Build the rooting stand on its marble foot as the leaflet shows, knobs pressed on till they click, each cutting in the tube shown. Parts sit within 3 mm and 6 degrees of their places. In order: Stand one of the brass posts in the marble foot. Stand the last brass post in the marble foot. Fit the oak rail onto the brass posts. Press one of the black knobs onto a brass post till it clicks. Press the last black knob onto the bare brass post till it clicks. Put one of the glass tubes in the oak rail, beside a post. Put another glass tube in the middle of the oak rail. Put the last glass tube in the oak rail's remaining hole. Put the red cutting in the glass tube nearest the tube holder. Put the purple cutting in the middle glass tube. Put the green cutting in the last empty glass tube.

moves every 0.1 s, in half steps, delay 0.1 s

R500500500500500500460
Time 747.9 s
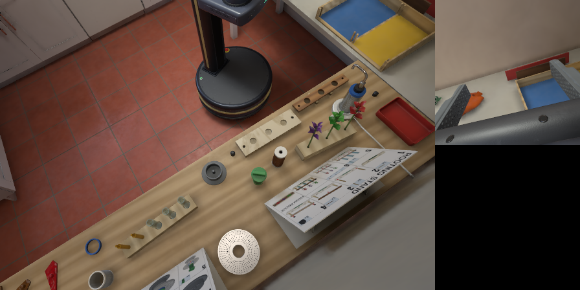C566 R579660533590511542543496410110e501590559

R494502489500502500460
R487506469500506502460
R477514444499512506460
R466522422499518508460
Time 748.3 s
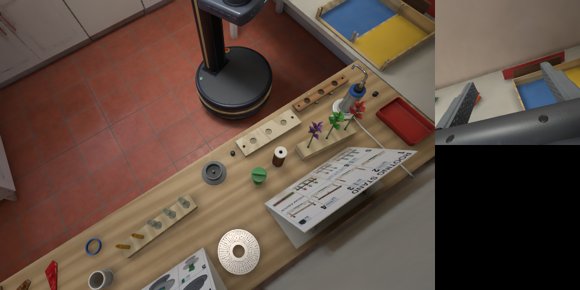C566 R576661527592513538539496408079e502590556

R461526404497522508460
R458526398497524508468
R456526398498524510500
R454526397498524510500
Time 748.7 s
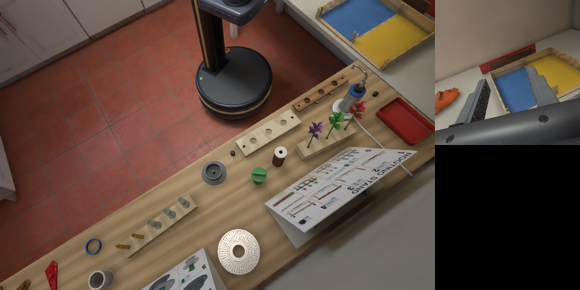C566 R567667505596519521522497403043e504590546

R454526395498524510500
R456528396500524510500
R454528395500526510500
R454528397500526510500
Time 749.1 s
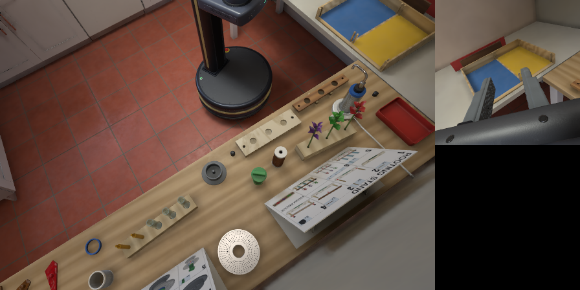C566 R557673482596526504505497400038e502593535

R454528397500524510500
R452528395500524510500
R454526397501524508500
R452526395501524508500
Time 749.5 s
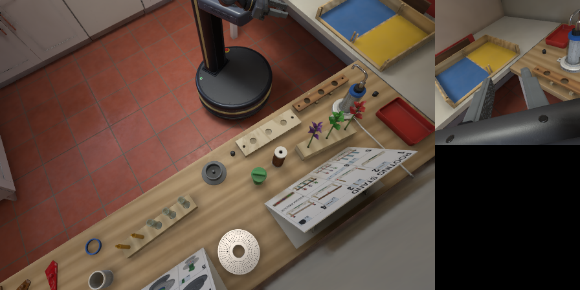C566 R546679460594533487487498401038e498596523

R452526395503524509500
R454526397502526511500
R454526399502526511500
R452526399503524509500
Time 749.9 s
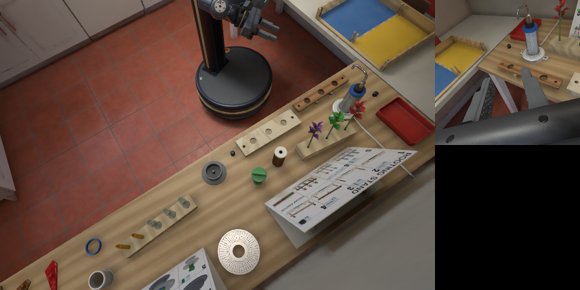C566 R535685437587540471469498405038e494601513

R452528399505524509500
R452528399505524509500
R452526399503526509500
R450526397505526507500
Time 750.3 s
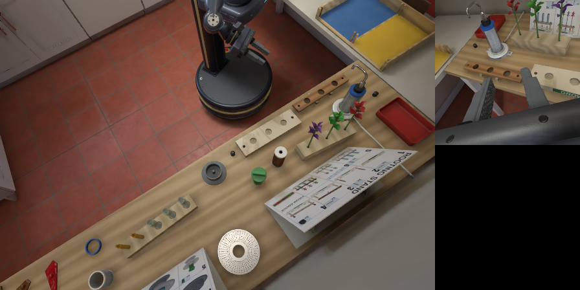C566 R524692415578546458453499412038e491609502

R452524399505524507500
R452526399505524509500
R453524401505524509500
R455524405505524507500
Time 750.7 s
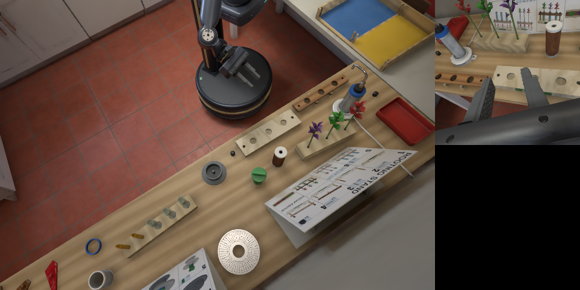C566 R513697392567552447439500421038e488618492

R462520423505520505500
R473514445504514503500
R486504471502508502500
R497500491500504502500
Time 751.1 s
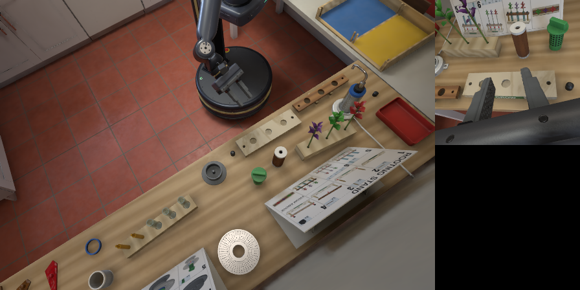C566 R507701380560555442431501428038e487626486

R502498500
hold
hold
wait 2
R501496504
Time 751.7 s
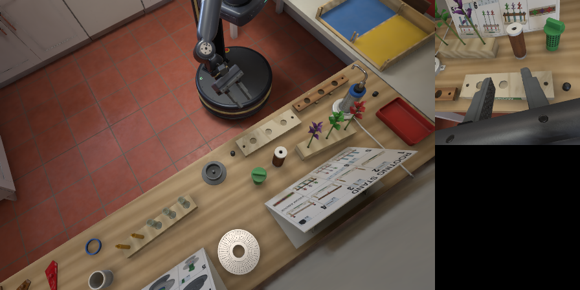C566 R507701379560555442430500428038e487626486

hold
hold
hold
hold
B502495498
